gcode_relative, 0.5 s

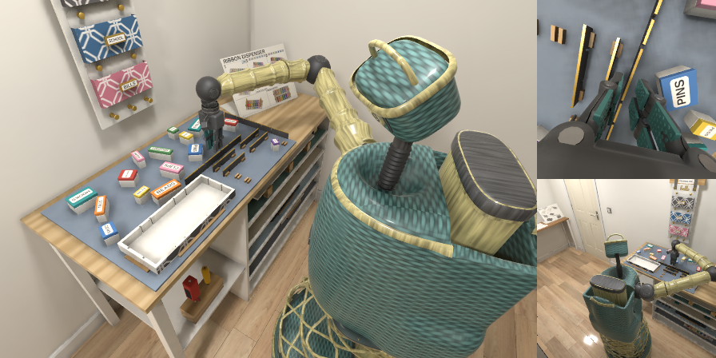R 642 -314 94, 0 1 -100, 98 -21 0, 20. Base. Camera 195 574 768, 18 -73 -66, -96 -27 3

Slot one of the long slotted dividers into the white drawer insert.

G91 G1 X2.7 Y-6.9 Z-2.1 A0.2 B0.1 C-2.2 S20.4
